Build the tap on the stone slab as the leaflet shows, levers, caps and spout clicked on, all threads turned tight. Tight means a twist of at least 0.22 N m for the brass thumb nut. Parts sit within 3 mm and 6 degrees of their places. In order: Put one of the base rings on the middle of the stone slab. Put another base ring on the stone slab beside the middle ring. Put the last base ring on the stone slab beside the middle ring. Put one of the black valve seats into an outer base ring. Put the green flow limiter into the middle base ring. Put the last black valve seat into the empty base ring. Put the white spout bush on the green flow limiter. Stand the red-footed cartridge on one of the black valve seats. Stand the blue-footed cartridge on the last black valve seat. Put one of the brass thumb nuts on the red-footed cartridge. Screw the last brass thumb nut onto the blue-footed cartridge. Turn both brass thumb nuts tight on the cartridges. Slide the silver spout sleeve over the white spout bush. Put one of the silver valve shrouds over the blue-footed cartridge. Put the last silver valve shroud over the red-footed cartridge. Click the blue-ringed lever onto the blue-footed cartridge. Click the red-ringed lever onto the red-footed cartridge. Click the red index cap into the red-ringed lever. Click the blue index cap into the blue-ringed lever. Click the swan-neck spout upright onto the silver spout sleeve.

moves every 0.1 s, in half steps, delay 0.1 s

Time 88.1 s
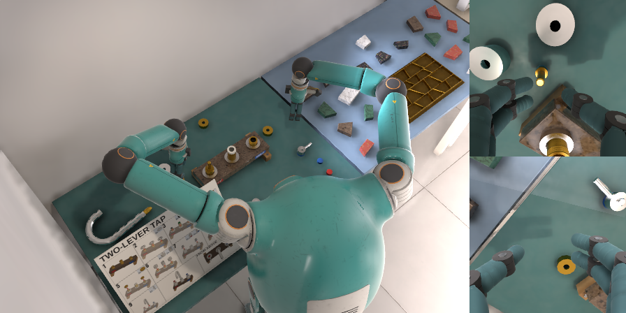C558 R564858523499600500490500400052t500465645i512534646m488535647e631791489 L459865461500600500519500598031t500524646i512476647m488476647e433765405

L497512493
L498504499500500500500
L500500500
hold
L500504500t500496500i500504500m500504500
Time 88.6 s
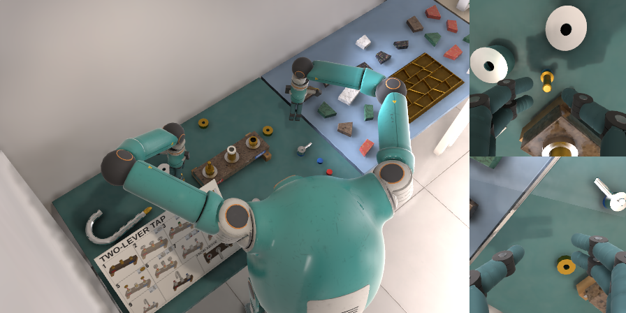C558 R564858523500600500490500400052t500465645i512534646m488535647e631791489 L458867460500600500519500598031t500524646i512476647m488476647e432766405

L500520500t500495500i500505500m500505500
L502540501t500495500i500505500m500505500
L502552501t500495500i500505500m500505500e499534523
L501554503t500495500i500505500m500505500e497536519
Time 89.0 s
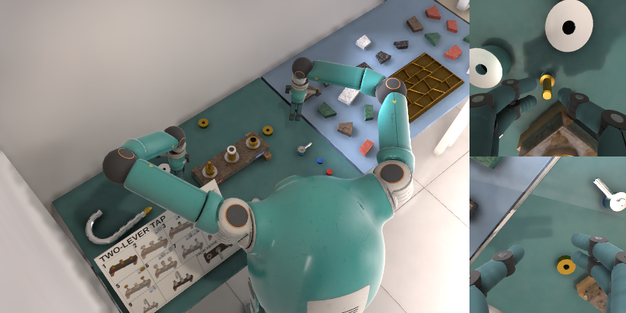C558 R564858523500600500490500400052t500465645i512534646m488535647e631791489 L458874461500600500519500598020t500519646i512481647m488481647e432770408

L502542501500500500500t500495500i500505500m500505500
L502526501t500495500i500505500m500505500
L500512500t500499500i500501500m500505500
Lt500497499i500502499m500502499
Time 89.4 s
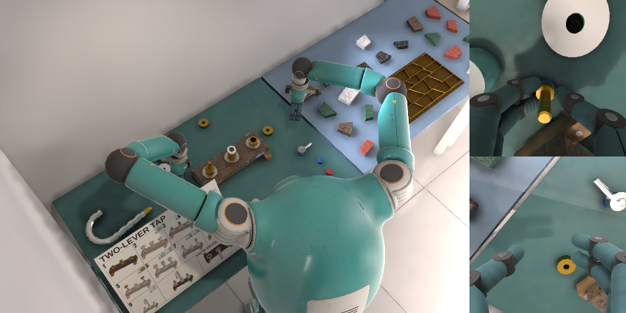C558 R564858523500600500490500400052t500465645i512534646m488535647e631791489 L458881461500600500519500598013t500515646i512485647m488486647e432774411

Lt500492496i500506497m500505497
Lt500487494i500509496m500508496
Lt500487494i500509497m500509497
Li500509497
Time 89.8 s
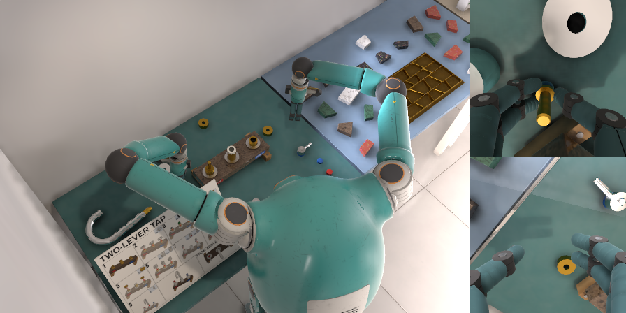C558 R564858523500600500490500400052t500465645i512534646m488535647e631791489 L458881461500600500519500598011t500514645i512486646m488486646e432774411

hold
L500496500
L502480504
L506458509
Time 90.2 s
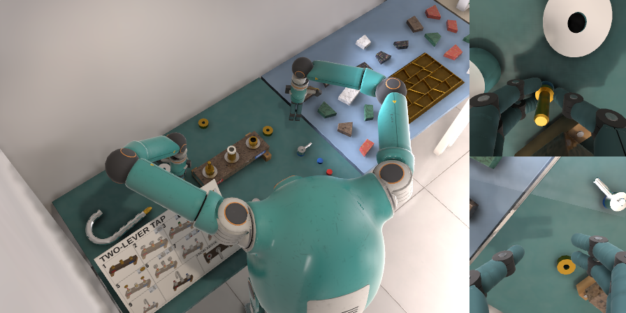C558 R564858523500600500490500400052t500465645i512534646m488535647e631791489 L459879461500600500519500598011t500514645i512485646m488486646e432773411

L517434522
L531418536
L548418551
L564428564e538468552
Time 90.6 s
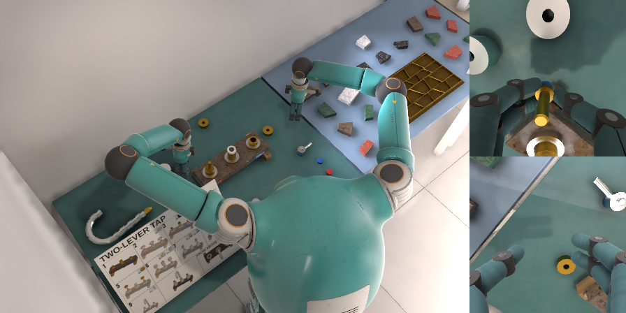C558 R564858523500600500490500400052t500465645i512534646m488535647e631791489 L465863469500600500519500598011t500513645i512485646m488486646e435767412

L578444568e551472570
L589456568
L596470561
L605476554
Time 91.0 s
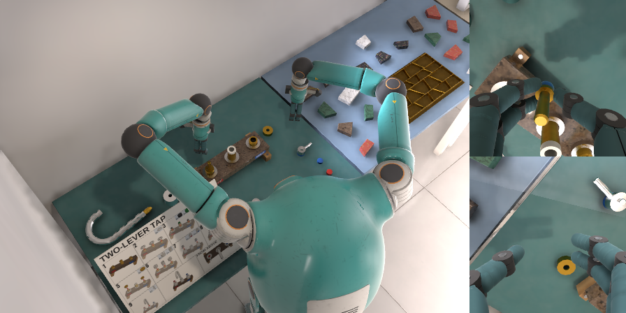C558 R564858523500600500490500400052t500465645i512534646m488535647e631791489 L484853483500600500519500598011t500513645i512485646m488486646e447763428

L612488544
L614498536500500500500e579498566
L616504526e583498559
L613510517
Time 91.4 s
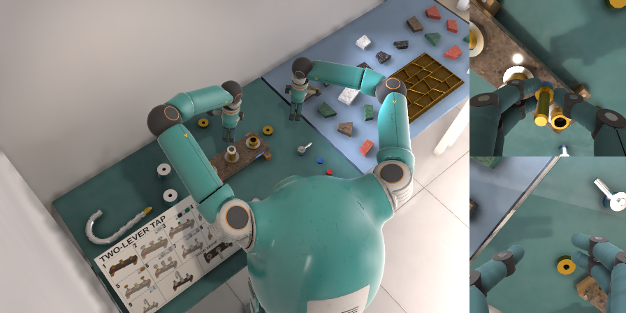C558 R564858523500600500490500400052t500465645i512534646m488535647e630791489 L509851492499600499519501598011t500513645i512485646m488486646e464762442

L597516507
L573520501
L546516498
L524514499
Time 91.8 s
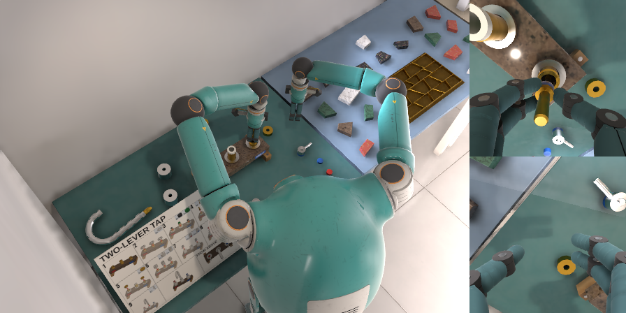C558 R564858523500600500490500400052t500465645i512534646m488535647e630791489 L526855493500600500519501598011t500513645i512485646m488486646e476765450

L512508500
hold
hold
hold
L486502503
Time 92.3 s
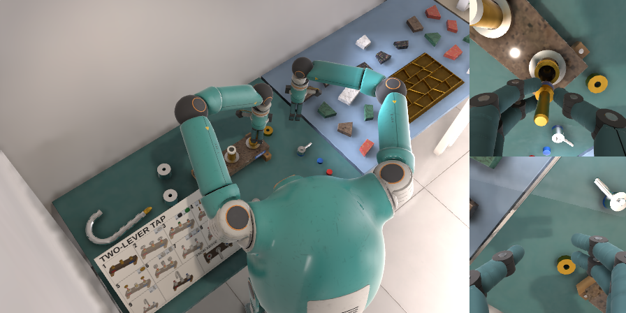C558 R564858523500600500490500400052t500465645i512534646m488535647e630791489 L528856493500600500519500598011t500513645i512485646m488486646e477766450

L475506506t500489496m500510496
L478506505
L489506503
L496508502
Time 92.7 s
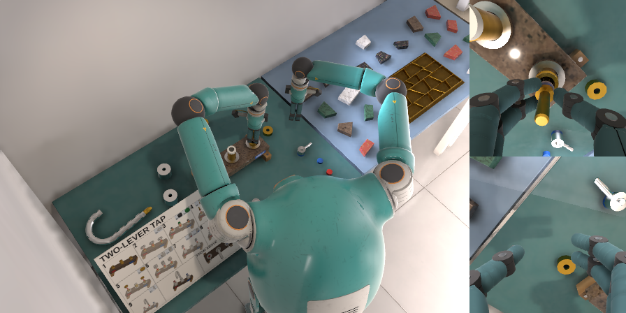C558 R564858523500600500490500400052t500465645i512534646m488535647e630791489 L524857494500600500519500598011t500514645i512485646m488486646e474767450

L500512500
hold
L500502500
L500500500
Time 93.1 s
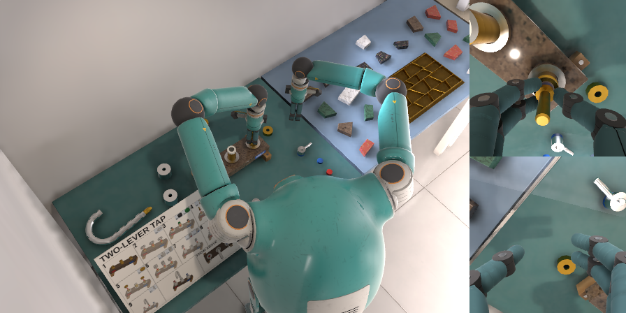C558 R564858523500600500490500400052t500465645i512534646m488535647e630791489 L524859494500600500519500598011t500514645i512485646m488486646e474768450

hold
Lt500491496i500507497m500507497
L500502500t500497499i500502499m500502499
L500504500500498500500t500501500i500499500m500499500
R500500500500498500500 Lt500502500i500498500m500498500
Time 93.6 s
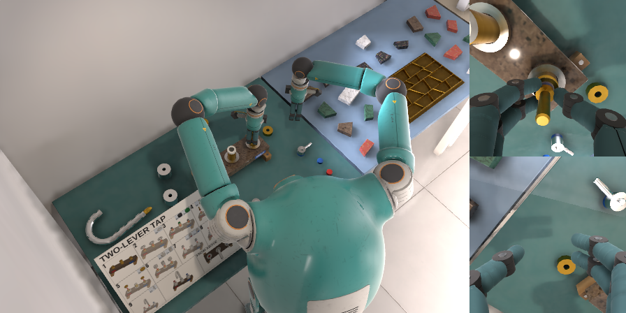C558 R564858523500600500490500400052t500465645i512534646m488535647e630791489 L524859494500600500519500598012t500514645i512485646m488486646e474768450

Lt500503500i500497500m500497500
Lt500504500i500496500m500496500
R497502498500498500500 L497498501t500513500i500488500m500488500
R480506494500488500500 L488484500t500518500i500483500m500483500
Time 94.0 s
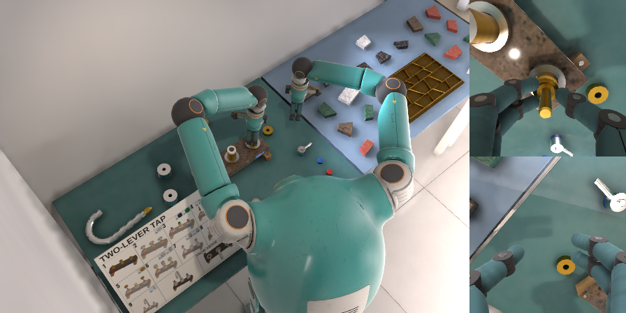C558 R564858523500600500491500400052t500465645i512534646m488535647e630791489 L524860494500600500518500598020t500519645i512481646m488482646e474768450

R461510490500476500500 L471472501500498500500i500487500
R446514487500454500500 L439474507500492500500
R441520484500436500500 L410484512500488500500i500497500
R440524483500428500500 L394502525500484500500e450504474
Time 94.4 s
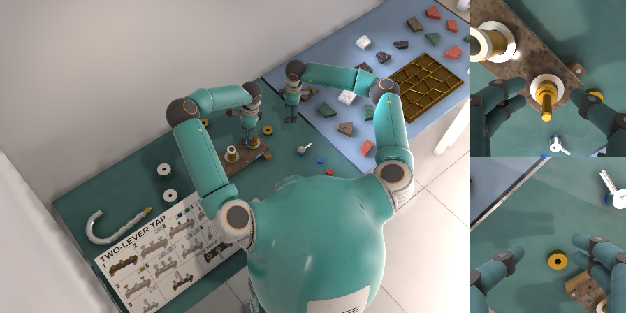C558 R555861521499600500518500402052t500465645i512534646m488535647e621793490 L514855495500600500514500599051t500535646i512467646m488467646e466766445

R443526485501428498500 L393516542500482500500
R446532487501434498500 L402526559500482500500
R453534489500444500500 L410532571500482500500
R470532491500466500500 L424540580500482500500
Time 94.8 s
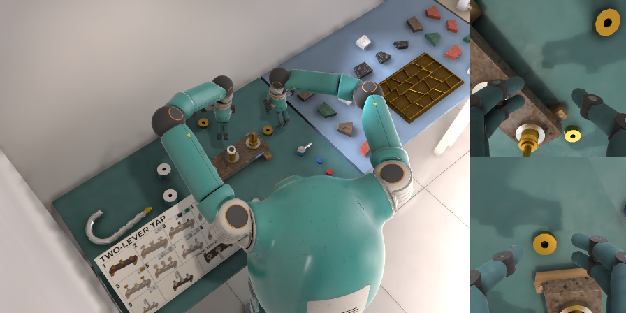C558 R542867517500600500565500424052t500465645i512534646m488535647e610798490 L491859505500600499501501600052t500536645i512466646m488466646e461773444

R488522497500488500500 L438544584502484501500
R497510501 L458540575502488501500
R500504500 L473536561502492501500
L486528541
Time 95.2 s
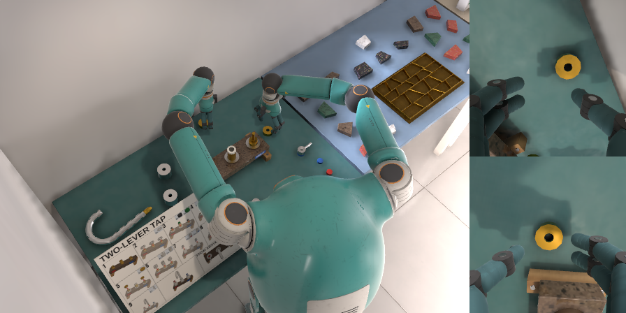C558 R540871517500600500572500431052t500465645i512534646m488535647e608800489 L478868521501600499490501599052t500536645i512466646m488466646e471789452

L493520522
L496510510
hold
hold
